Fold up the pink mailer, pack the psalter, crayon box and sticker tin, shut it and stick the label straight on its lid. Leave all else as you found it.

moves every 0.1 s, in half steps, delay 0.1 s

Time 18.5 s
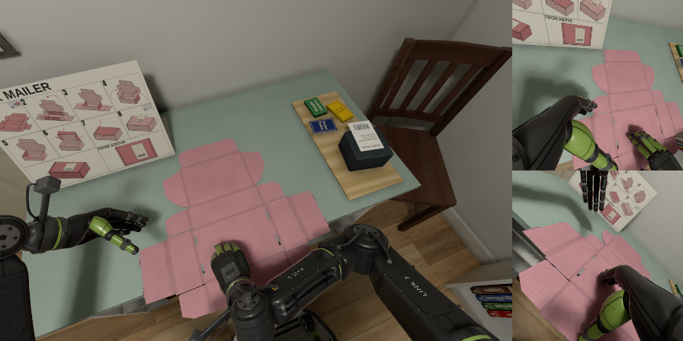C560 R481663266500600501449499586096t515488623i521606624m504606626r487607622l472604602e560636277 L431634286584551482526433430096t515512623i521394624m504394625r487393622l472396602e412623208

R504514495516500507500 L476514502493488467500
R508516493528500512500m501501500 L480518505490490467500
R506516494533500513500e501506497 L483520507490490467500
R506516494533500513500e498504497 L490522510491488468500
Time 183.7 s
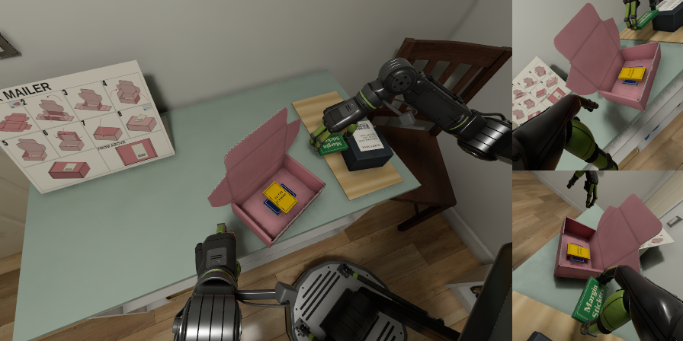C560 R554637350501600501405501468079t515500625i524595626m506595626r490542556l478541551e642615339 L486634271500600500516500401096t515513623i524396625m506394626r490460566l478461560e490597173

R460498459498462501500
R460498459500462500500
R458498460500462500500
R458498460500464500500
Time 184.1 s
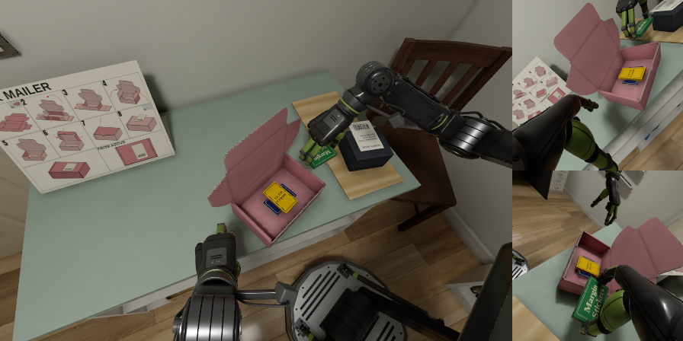C560 R544637341500600501418501442079t515500625i524595626m506595626r490542556l478541551e629614340 L486634271500600500516500401096t515513623i524396625m506394626r490460566l478461560e490597173

R452498454500470500500
R444498447500478500500
R441498442500488500500
R437498439
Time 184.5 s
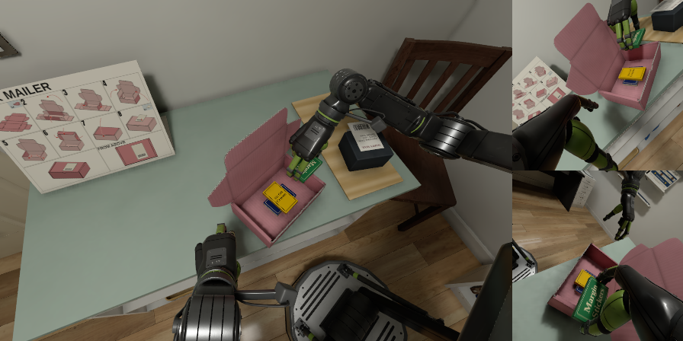C560 R532637330501600501430501429079t515500625i524595626m506595626r490542556l478541551e615613338 L486634271500600500516500401096t515513623i524396625m506394626r490460566l478461560e490597173

R438510441
R446528448
R466554466
R487570486
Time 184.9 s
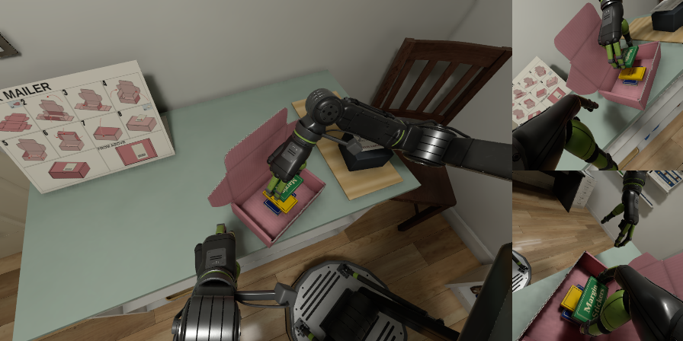C560 R520644319501600501430501429079t515500625i524595626m506595626r490542556l478541551e606615332 L486634271500600500516500401096t515513623i524396625m506394626r490460566l478461560e490597173

R501564497
R503544501
R502532499
R502526499t501520501i499491501m499489500r500501500
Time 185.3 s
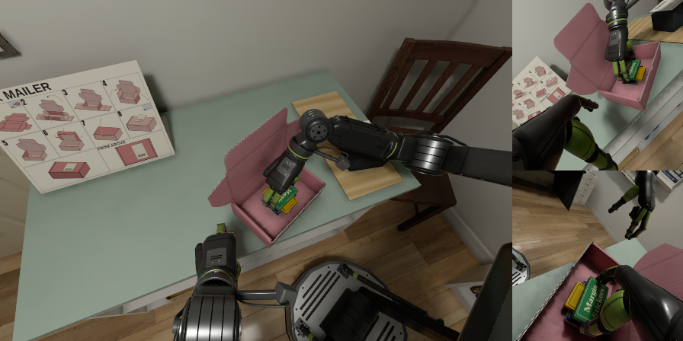C560 R520655319501600501430501429079t515500625i524595626m506595626r490542556l478541551e607619329 L486634271500600500516500401096t515513623i524396625m506394626r490460566l478461560e490597173

Rt500507500i500497500m500496500
R503502501t500499500i500501500m500501500r500499500
Rt500497500i500502500m500503500r500499500
R503502501t500496500i500502501m500505500
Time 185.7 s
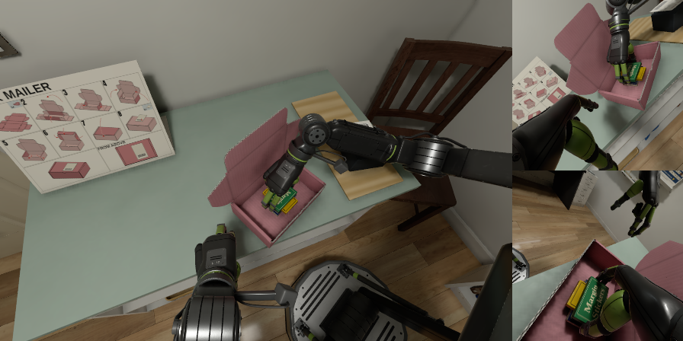C560 R520657319500600500430501429084t515498625i524596626m506597626r490541556l478541551e607619329 L486634271500600500516500401096t515513623i524396625m506394626r490460566l478461560e490597173

Rt500492499i500505500m500510500r500500503l500500503
Ri500507499m500507500r500499504l500499503
Rr500499507l501498506
Rl500499504
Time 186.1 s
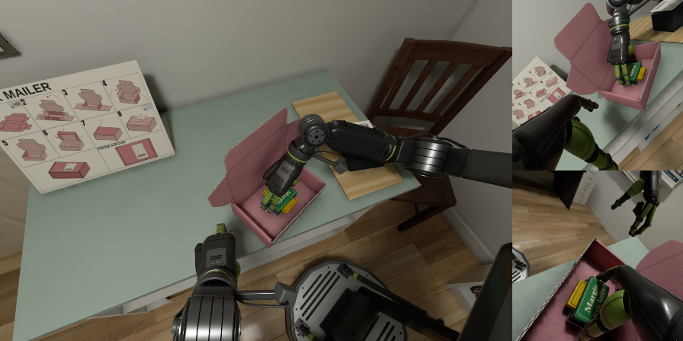C560 R520657319500600501430501429096t515490624i524602626m506605626r490540561l478540554e607620328 L486634271500600500516500401096t515513623i524396625m506394626r490460566l478461560e490597173

Rt500499500r500500504l500500503
Rr500500502l500500502
Rr500500502l501499502
Rl501499502
R503492501
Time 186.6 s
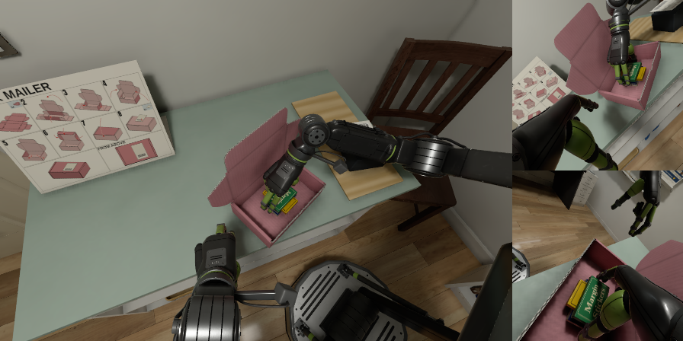C560 R520657319500600501430501429096t515489624i524602626m506605626r490540565l479539559e607620329 L486634271500600500516500401096t515513623i524396625m506394626r490460566l478461560e490597173

R503462501
R502432499
R503418498
R503422498
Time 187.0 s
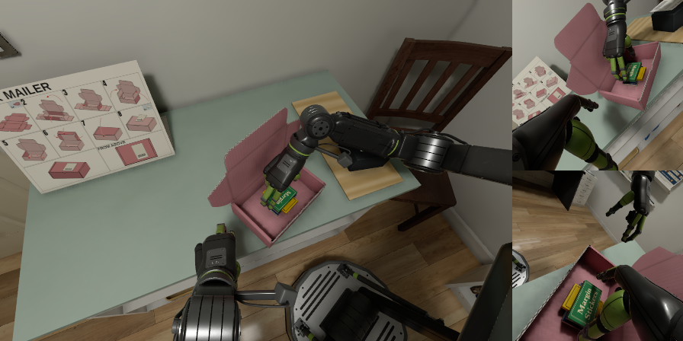C560 R520645319500600501430501429096t515489623i524602625m506605626r490540566l479539559e606616331 L486634271500600500516500401096t515513623i524396625m506394626r490460566l478461560e490597173

R503452501
R503482501
hold
hold
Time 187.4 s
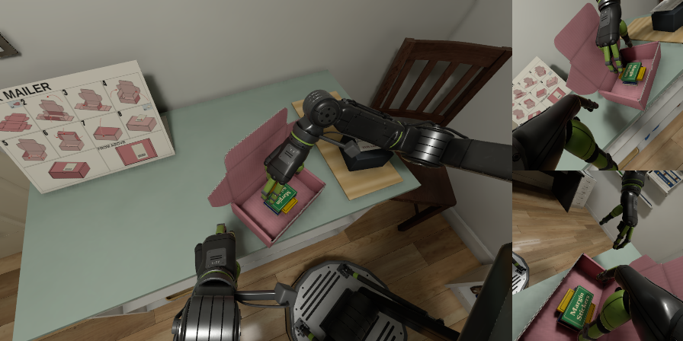C560 R520639319500600501430501429096t515489623i524602625m506605626r490540566l479539559e605614333 L486634271500600500516500401096t515513623i524396625m506394626r490460566l478461560e490597173

R529470518496502505500m500499499 L504500507498514501500t500499500i500501500
R555442540491506508500t500503501i500499500m500497500 L505502516498530501500t500492502i500503501m500504500r500500499l501500499
R565448557482514517500t500508502m500498500 L508504521498536501500t500495501i500503500m500505499r499500500l501500500
R564468562471520526500t500505501i500498500m500495500 L509504523497536502500t500493501i500501499m500510499
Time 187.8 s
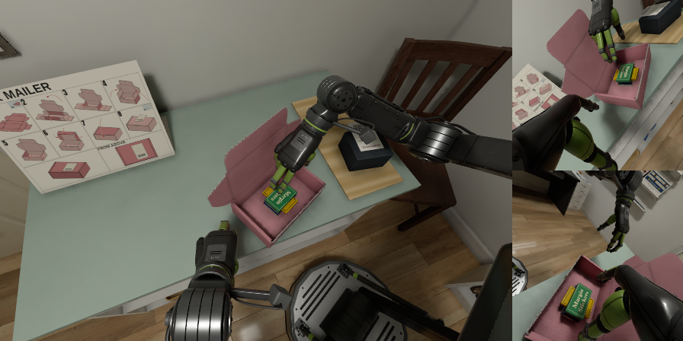C560 R528631326493600494426490433094t515492624i523599626m506603625r490540566l479539559e615614337 L486635274500600499499499400093t515507624i524401626m506397626r490460566l479461559e489598177

R562476563469522530500i500501499 L508504521497536502500t500495500i500500499m500504500r500500501
R561474562469522530500t499502499m500495500 L508504521498536501500t500495500i500504498m500505500
R559474561469522530500m500496500 L508504521498536501500t500495500i500503498m500506500
R553472559467524531500t500504500i501498498m500495500e558526476 L510504522497536502500t500495500m500510500
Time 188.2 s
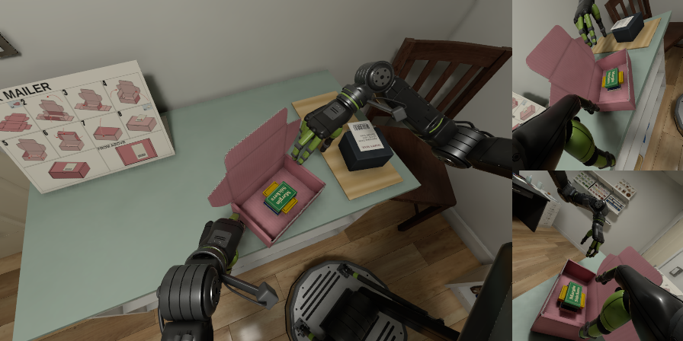C560 R539625337471593476422463450085t515496625i523595627m506598625r490540566l479539559e629619336 L487637278499600497475497403082t515502624i523406627m506403625r490460566l479461560e488599182

R539462556467524531500t500503501i501504499m500498500e534524475 L513506522497534502500t500495500i501501499m500505500
R523452551468522528500t500513501i500500499m500494500r500500498l500501498 L514506524498534501500t500495500i501505500m500505500
R493444539468522525500t500504500i500500499m500497500r500500501l500501500 L514506524498534501500t500495500m500505500
R466446529469524523500t500499499i500499499m500499500r500500501l500500501 L513506522497536502500t500490500i500510500
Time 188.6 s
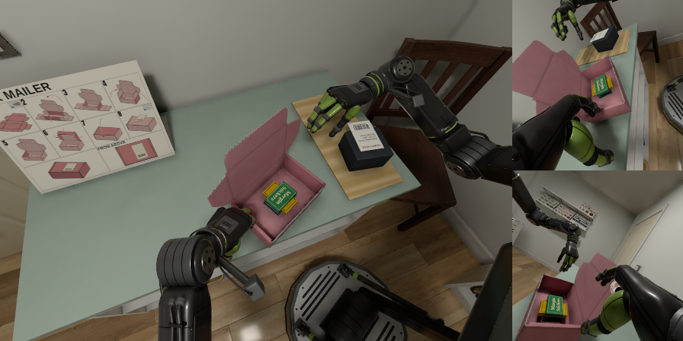C560 R544614350444573462428434480073t515506625i524596626m506592625r490540565l479539558e638624330 L490639285496600496447495415069t515495624i524411625m506412625r490460566l479461560e487601195

R452464528470526508500i500499499 L514512524497536502500t500495500i500505500m500505500
R448484530469526495500i500499499m500502500 L514518524498532501500t500496500i500505500m500505500
R448494519472522491500i500498500 L511528519500518500500i500501500m500501500
R450498501476518495500t500501500i500499500m500499500 L506536510500506500500t500489499i499506499m500505499r500499498l500500499
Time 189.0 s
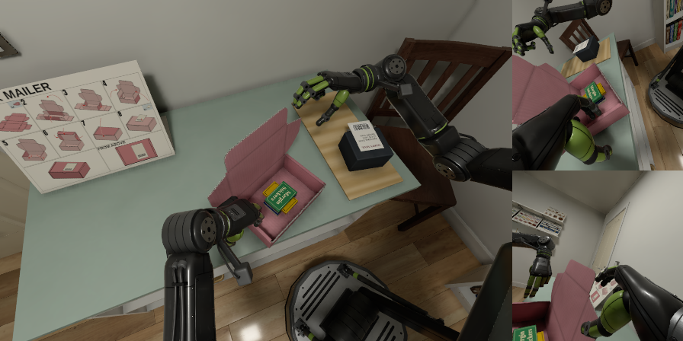C560 R532609356436564457427432509078t515500624i524594625m506593625r490540566l478539560e630625330 L493643290495600495430493429057t515489624i524418625m506417625r490460566l479461560e487603205

R453498474483514503500t500501500i500498500 L504536502t500497500i500502500m500502500r500500499l500501500
R457500453490506510500i500499500m500499500 L503532501t500490499i499506500m500506499r500500499l500500499
R476502463497490515500t500508500i500496500m500496500r500500499l501500499 L497530495t499503500i500498501m500499502r500500501l500500501
R495506484502476520500t500504500i500495500m500496500 L496526493i500496501m500497503
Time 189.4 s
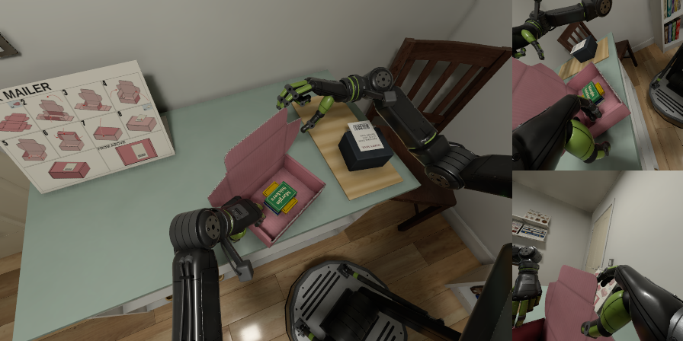C560 R524609349431556453432429516075t515502624i524592625m506592625r490540566l479539560e625628325 L494647291496600498429495429043t515481624i523424625m506423623r490460565l479461559e488605206

R502504496506470522500t500510501i500494501m500495500 Li501494501m500495503
R504504495508470521500t501520499i500489500m500490499r500500497l500500498 L496526493
R503502494507470519500t501526497i499487499m500487498l500500497 Li501493501m500494503
R505500493505470520500t501517498i499490500m500491499r500500497l501500497 Li500493501m500494504
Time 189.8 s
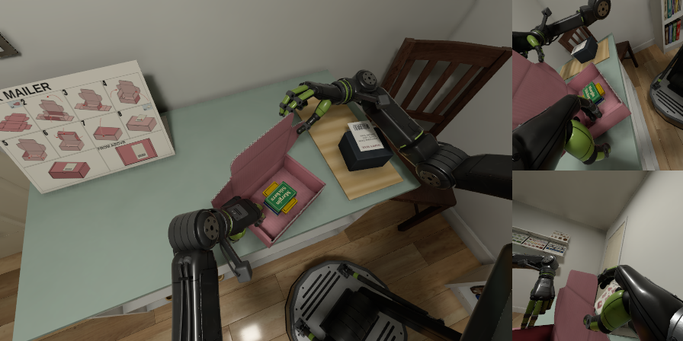C560 R525610347434548442441419501051t515517625i523583626m506584625r490540564l479539558e620626326 L494647291496600498429496430048t515486624i524423625m507423623r490460566l479461560e489605205

R504498491505470520500t499488500i501503500m500503501r500500502l500500502 Li500492501m500493504
R504500491508470518500t499482502m500506502r500500502l500500502 Li500492501
R506502490515470517500t499480501i502507500m500505501 Lm499492504
R506500487520472514500t499489500r500500501l500500501 Li500502500m499491505
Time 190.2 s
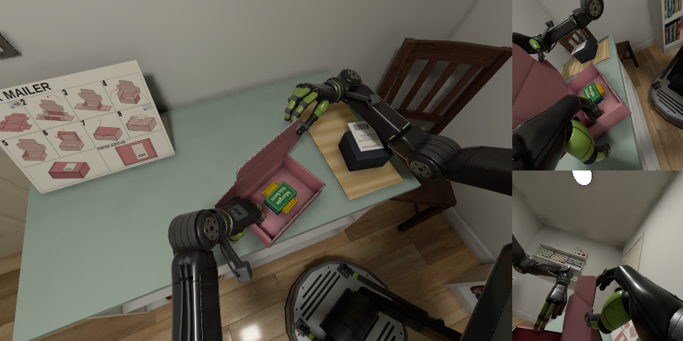C560 R527610345443542430457411481056t516512625i524583625m506583625r490540565l479539558e609619330 L494647291496600499429496430052t515486624i524415626m507423623r490460566l479461560e489605205

R508500486521472513500r500500501 Li500504499m499490505
R508500486523474512500t498496500 Lm499489506
R505500485524476509500t497497500 Li500502500m499488506
R504500486527480507500t496498500
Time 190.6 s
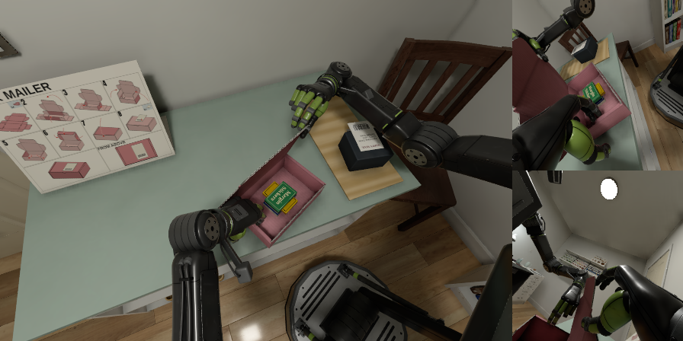C560 R529610342452549427471413460062t518507625i523584626m506583625r490540566l479539559e604611334 L494647291496600499429496430050t515486624i524419625m507423624r490460566l479461560e489605205

R501502486534486503500t496504500i500499500m500498500 Lm499487505
R499502487538490501500t497512500i500495500m500496500r500500498l500501499 Lm499486505
R496502486538490501500t497519499i500491500m500493499r500500497l501500497 Lm499485505
R495500487538492501500t497521497i501488499m500492498
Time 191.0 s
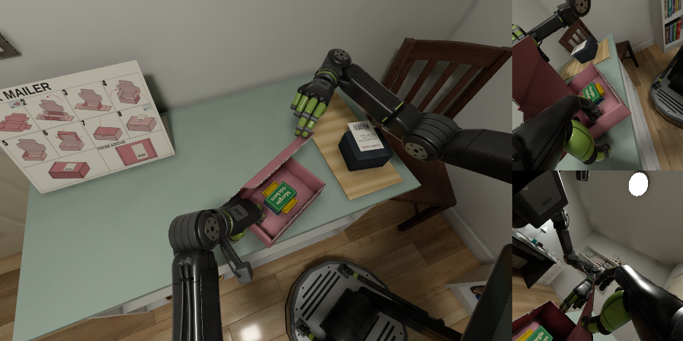C560 R530611340457566438477426437054t520514625i522585625m506580625r490540564l479539558e603609336 L494647291496600499429496430050t515486624i524419626m506423624r490460566l479461560e489605205

R491504489539496500500t496513498i501491500m500497499r500500497l501501497
R489508493539500500500t495502499i501494500m500501500l500500498 Lm499484505
R489508493539500500500t495495501i501498500m500504501r500500499l501500500
R488510491538502498500t494489501i501500500m500505501r500500502l500500502
